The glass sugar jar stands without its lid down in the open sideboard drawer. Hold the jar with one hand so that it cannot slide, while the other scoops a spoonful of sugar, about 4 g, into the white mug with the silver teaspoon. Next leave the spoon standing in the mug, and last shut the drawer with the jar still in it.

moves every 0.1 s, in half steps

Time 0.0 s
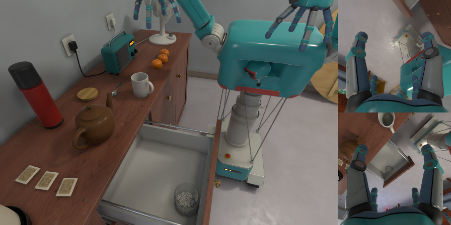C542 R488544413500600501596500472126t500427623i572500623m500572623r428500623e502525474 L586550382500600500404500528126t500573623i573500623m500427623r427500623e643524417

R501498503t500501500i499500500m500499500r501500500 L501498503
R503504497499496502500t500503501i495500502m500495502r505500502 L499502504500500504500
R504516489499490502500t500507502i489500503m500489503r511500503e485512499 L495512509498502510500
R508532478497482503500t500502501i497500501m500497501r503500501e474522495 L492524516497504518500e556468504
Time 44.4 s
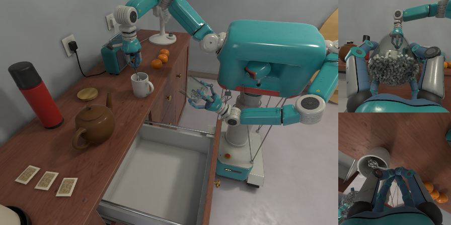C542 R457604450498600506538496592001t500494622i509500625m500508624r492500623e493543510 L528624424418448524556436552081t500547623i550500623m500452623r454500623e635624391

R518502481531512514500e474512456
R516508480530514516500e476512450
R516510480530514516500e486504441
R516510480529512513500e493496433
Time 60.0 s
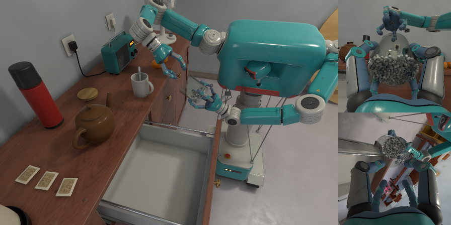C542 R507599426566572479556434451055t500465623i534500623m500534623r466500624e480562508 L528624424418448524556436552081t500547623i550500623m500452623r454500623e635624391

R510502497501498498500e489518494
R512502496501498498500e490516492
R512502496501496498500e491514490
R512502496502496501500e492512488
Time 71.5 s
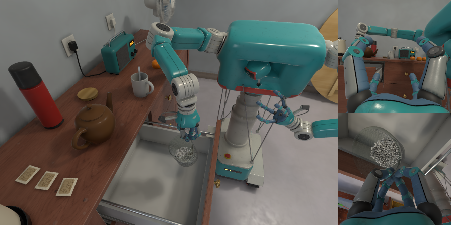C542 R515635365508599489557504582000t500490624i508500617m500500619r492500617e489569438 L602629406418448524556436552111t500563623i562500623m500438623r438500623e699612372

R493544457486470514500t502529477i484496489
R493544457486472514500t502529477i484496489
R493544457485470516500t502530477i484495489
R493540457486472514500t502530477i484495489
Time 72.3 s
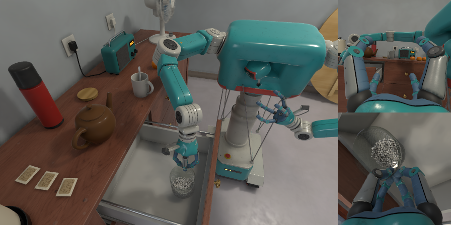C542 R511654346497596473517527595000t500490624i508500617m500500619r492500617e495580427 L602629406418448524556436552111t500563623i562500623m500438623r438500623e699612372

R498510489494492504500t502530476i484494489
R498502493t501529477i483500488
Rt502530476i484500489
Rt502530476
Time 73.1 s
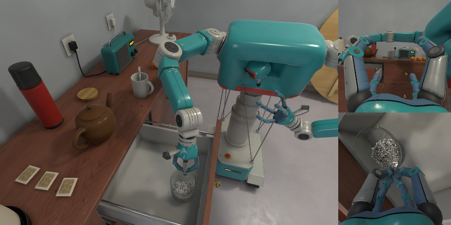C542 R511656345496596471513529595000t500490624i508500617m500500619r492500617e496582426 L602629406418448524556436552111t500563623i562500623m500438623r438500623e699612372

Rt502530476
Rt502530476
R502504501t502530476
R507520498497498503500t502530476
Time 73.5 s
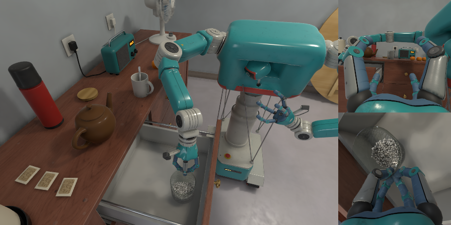C542 R511657344496596471513529595000t500490624i508500617m500500619r492500617e496582426 L602629406418448524556436552111t500563623i562500623m500438623r438500623e699612372

R511538493494498504500t502530476i484500490
R514546492492500503500t502530476
R513548494492502503500t501529477i483500488
R508538497t502530476i484500489
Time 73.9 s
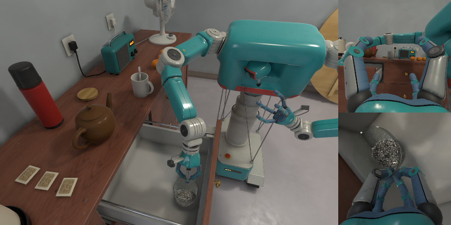C542 R514668343494594467512533594000t500490624i508500617m500500619r492500617e498587424 L602629406418448524556436552111t500563623i562500623m500438623r438500623e699612372

R504530500497500501500t502530476
R502522501497500501500t502530476i483500488
R501514503t502530476i484500489
Rt502530476
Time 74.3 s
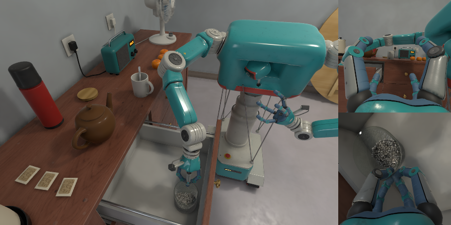C542 R514673342494594466512534593000t500490624i508500617m500500619r492500617e499591423 L602629406418448524556436552111t500563623i562500623m500438623r438500623e699612372

Rt502530476
Rt502530476
Rt502530476
Rt502530476
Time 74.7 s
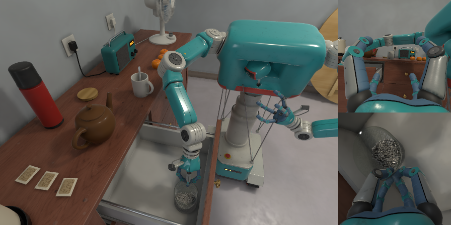C542 R514673342494594466512534593000t500490624i508500617m500500619r492500617e499591423 L602629406418448524556436552111t500563623i562500623m500438623r438500623e699612372

Rt502530476
R500492500t502530476i484500490
Rt502530476
Rt502530476i484500489
Rt502530476
Rt502530476
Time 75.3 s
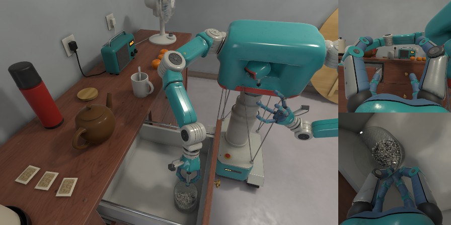C542 R514672342494594466512534593000t500490624i508500617m500500619r492500617e499591423 L602629406418448524556436552111t500563623i562500623m500438623r438500623e699612372

Rt502524483i488500492m500481483r513500491
Rt501509495i496500497m500493495r505500497
Rt500499500i501500500m500501500r499500500
Rt500498500i502500500m500502500r498500500
Rt500497500i503500501m500503500r497500500
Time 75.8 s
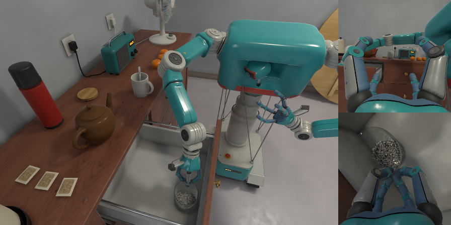C542 R514672342493594466512534593000t500488625i510500617m500501620r489500618e499591423 L602629406418448524556436552111t500563623i562500623m500438623r438500623e699612372

Rt500496499i503500500m500504500r497500500
Rt500491499i509500504m500514502r492500503
Rt500493499i513500505m500515503r492500504
Rt500496499i515500506m500513503r493500504
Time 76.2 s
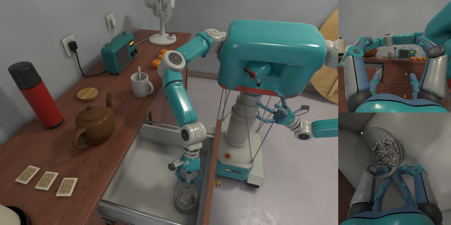C542 R514672342493594466512535593017t500481624i517500620m500511621r483500620e499591423 L602629406418448524556436552111t500563623i562500623m500438623r438500623e699612372

Ri514500504m500508502r498500503
Ri508500503r499500502
Ri499500500
Ri493500500m500502501
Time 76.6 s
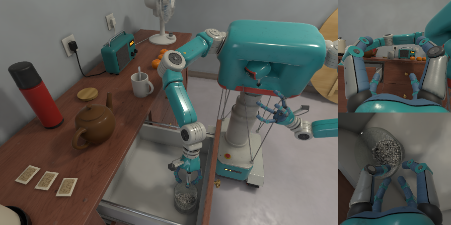C542 R514672342493594466512535593025t500480623i529500624m500518623r480500623e499591423 L602629406418448524556436552111t500563623i562500623m500438623r438500623e699612372

Ri491500499
hold
hold
hold
hold
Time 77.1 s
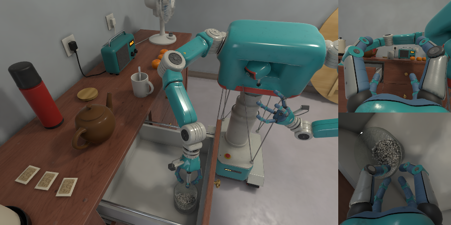C542 R514672342493594466512534593026t500480623i521500623m500520623r480500623e499591423 L602629406418448524556436552111t500563623i562500623m500438623r438500623e699612372

R502494501t500499500i500500499m500502500r499500500
R501480503i500500499
R501464503t500498500i502500500m500503500r497500500
R500452504t500498500
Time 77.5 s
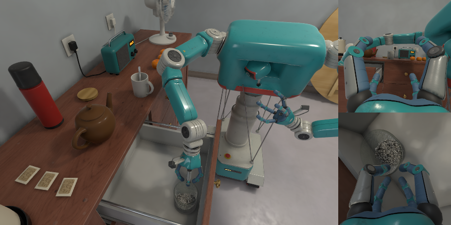C542 R514668343493594466512535593030t500479623i521500623m500522623r479500623e499588423 L602629406418448524556436552111t500563623i562500623m500438623r438500623e699612372

R502444507t500500501i500500501m500500499r500500501
R507430509t500501500r501500500
R513418511t500502500i497500500m500497500r503500500
R520406510t500505498i493500497m500493498r506500497e495446513
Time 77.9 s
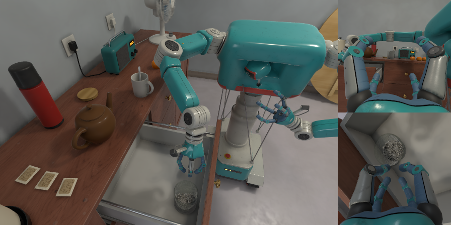C542 R516652344493594466512535593028t500479623i521500623m500521623r479500623e496580426 L602629406418448524556436552111t500563623i562500623m500438623r438500623e699612372

R525404507t500502500i498500500m500498501r503500500e502446511
R525410503t500503498i495500498m500496498r505500498e508450507
R521420501t500506497i491500496m500492496r509500496
R516442504t500501500i499500500m500498500r501500500
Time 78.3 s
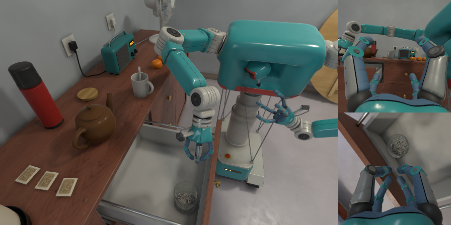C542 R521635345493594466512535593016t500485621i513500620m500514620r486500620e497569428 L602629406418448524556436552111t500563623i562500623m500438623r438500623e699613371

R509464504t500504499i495500498m500494498r505500498
R506480502t500506498i491500496m500490496r508500496
Rt500497502i505500502m500504502r495500502
hold
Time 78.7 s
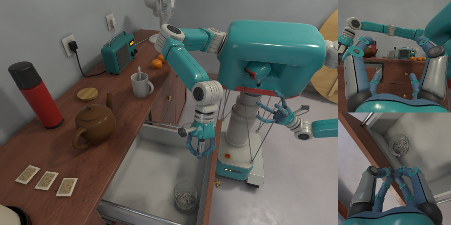C542 R522632345493594466512535593011t500486621i511500620m500511620r488500620e498567428 L602629406418448524556436552111t500563623i562500623m500438623r438500623e699613371

hold
Rr496500502
hold
R500500500
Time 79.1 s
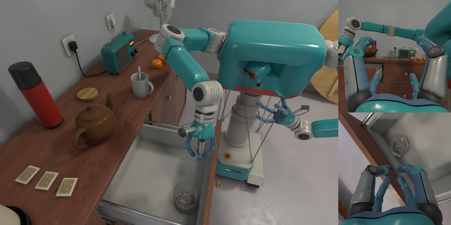C542 R522632345493594466512535593022t500482623i518500623m500518623r482500623e498567428 L602629406418448524556436552111t500563623i562500623m500438623r438500623e699613371

hold
hold
hold
R511498504502502505500t500501499i499500500
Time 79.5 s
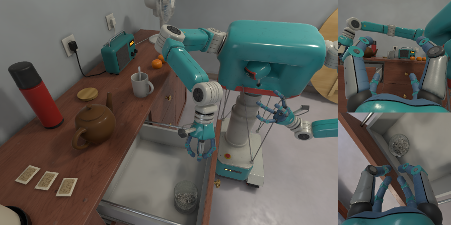C542 R522632345493594466512534593023t500482623i518500623m500518623r482500623e498568428 L602629406418448524556436552111t500563623i562500623m500438623r438500623e699613371

R525498507505504510500t500502499i498500500m500499500r502500500
R541496511508508518500t500505498i495500498m500494498r505500498
R548496514510512525500t500503500i498500500m500497500r503500500
R556496515511514528500t500504498i494500497m500493497r507500497
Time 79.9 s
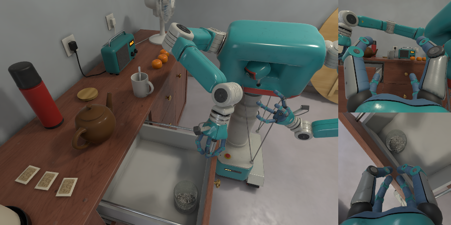C542 R530632347477593473513531594015t500485622i515500622m500514622r485500622e506565423 L602629406418448524556436552111t500563623i562500623m500438623r438500623e699613371

R561498514510516530500t500509495i485500492m500485492r515500492
R563498515512516530500t500499500i500500501m500499500r500500501
R562498517512516530500t500504499i494500498m500493497r506500497
R560498516513514528500t500496504i505500505m500504504r495500504
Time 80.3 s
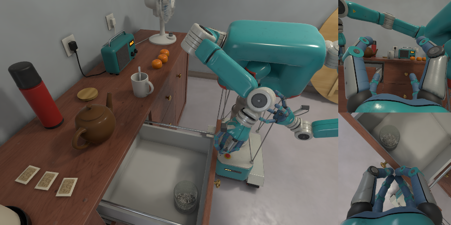C542 R542632350454588485518526595006t500489621i509500620m500508620r491500620e523563414 L602629406418448524556436552111t500563623i562500623m500438623r438500623e699613371

R560502516513514528500t500500503i501500503m500501503r499500503
R558514516513516528500t500500502i501500503
R550532515511514528500t500504498i494500497m500495498r505500498
R529558509509510522500t500503500i498500500m500499500r502500500
